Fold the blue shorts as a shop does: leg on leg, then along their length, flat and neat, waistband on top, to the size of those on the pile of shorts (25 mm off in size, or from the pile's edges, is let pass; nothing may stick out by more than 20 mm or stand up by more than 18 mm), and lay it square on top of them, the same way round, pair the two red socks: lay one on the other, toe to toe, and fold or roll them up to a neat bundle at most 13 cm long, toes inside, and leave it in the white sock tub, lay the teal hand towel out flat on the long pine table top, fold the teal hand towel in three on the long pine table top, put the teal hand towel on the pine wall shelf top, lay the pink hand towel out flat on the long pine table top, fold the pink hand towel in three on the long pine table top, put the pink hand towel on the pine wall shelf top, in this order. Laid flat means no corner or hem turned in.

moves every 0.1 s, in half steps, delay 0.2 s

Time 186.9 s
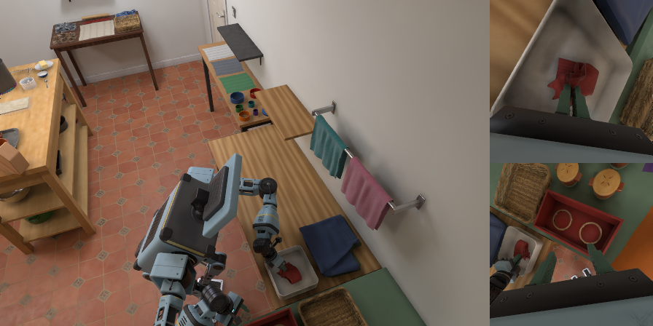C547 R482833349542591494449518416060e408820308 L531887423549586485553457426006e515828506

L503472495510504507500e498478486
L506474497510504507500e498480483
L506476497512504507500
L505474494512504507500
L505478494514504507500
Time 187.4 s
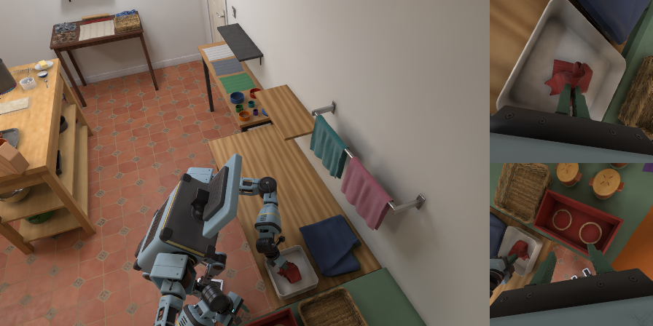C547 R482833349542591494449518416060e408820308 L533879422543590494552469420006e514821502

L508478493515504506500
L509478491515502506500
L510480489514502507500
L511480488516504508500
L511482488515504506500
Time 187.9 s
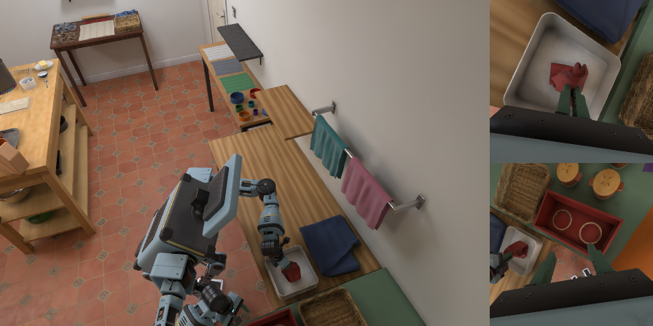C547 R482833349542591494449518416060e408820308 L535873420537593505551484416006e512818494

L508486489512504504500
L506490492509504505500
L505494496
hold
hold
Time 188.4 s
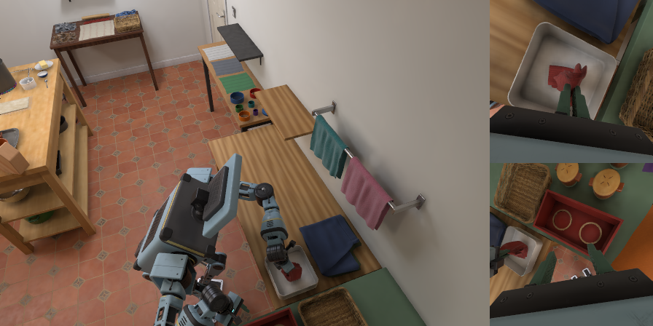C547 R482833349542591494449518416060e408820308 L537870417534593513549494413006e510816487

hold
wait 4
Le503520499
Le504532497
L504502497502500501500
L507500490
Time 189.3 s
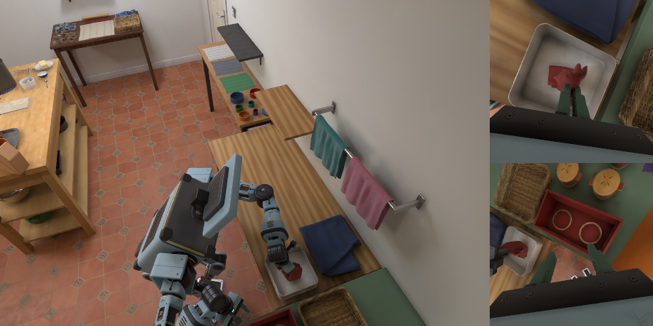C547 R482833349542591494449518416060e409821307 L537870417533593513549494413006e510819487

L511502483504504500500
L515502476504506500500
L515502476504506502500
L513504480504506502500
L511506488504506502500
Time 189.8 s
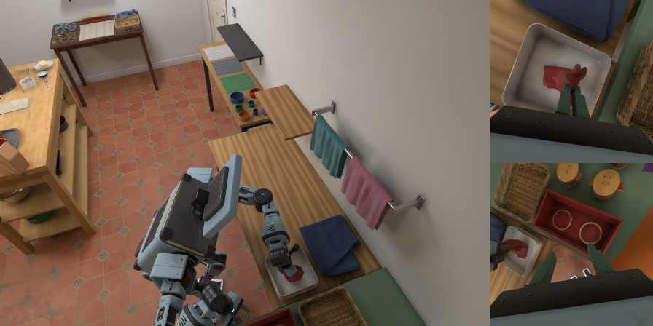C547 R482833349542591494449518416060e409821307 L540870412533593515545498411006e507820480

L507508495
L505516498498502499500
L504524500495502497500e506506514
L501524503493500496500
L498518504491498495500
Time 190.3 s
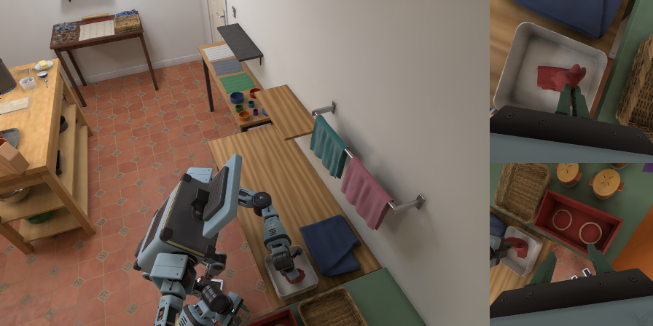C547 R482833349542591494449518416060e408821308 L542875411534593513543497410006e507822479

L495514509489498494500
L493510514488498496500
L488506519487496495500e517516541
L485504519487496495500
L486506522488496496500
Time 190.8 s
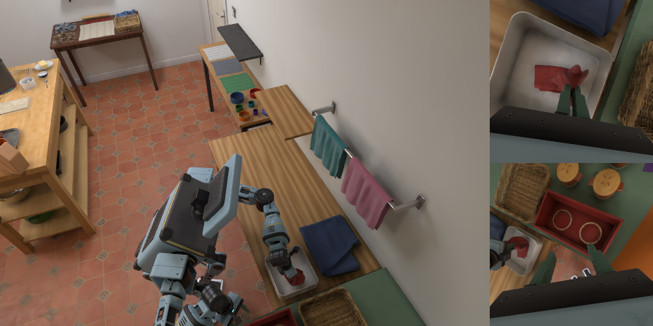C547 R482833349542591494449518416060e408821308 L540878414538592504545485412006e511824488

L487506520488496496500
L489508517488496496500
L487510516488496496500
L487510516490496497500
L489512517490496497500
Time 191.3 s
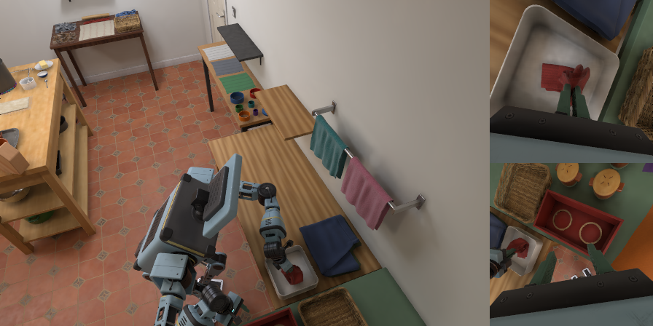C547 R482833349542591494449518416060e409821307 L537879419541591495547475416006e514828499

L490512515490496497500
L490514515490498497500
L490514515492498498500
L490514515492498498500
L489516512
